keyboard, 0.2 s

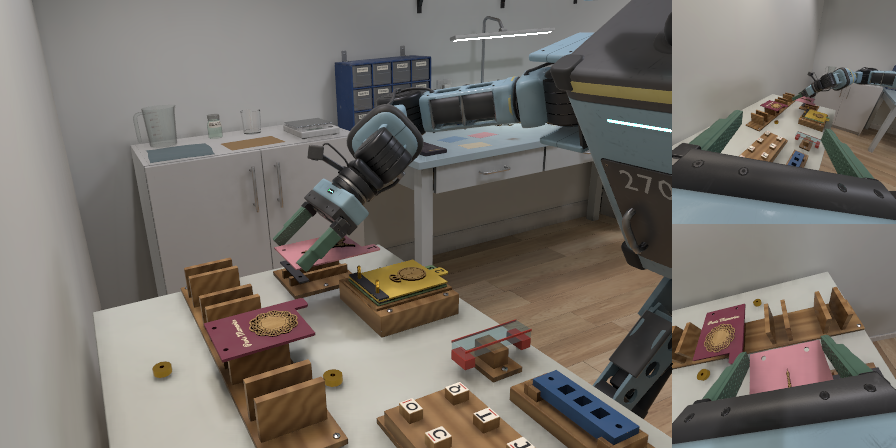R -86 342 819, -72 60 -33, -42 -1 91, 99. L 322 165 394, -79 13 60, 61 17 77, 110. Base. Camera 451, -2 35 94, 100 6 0

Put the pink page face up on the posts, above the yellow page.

R> d46 s9 x10
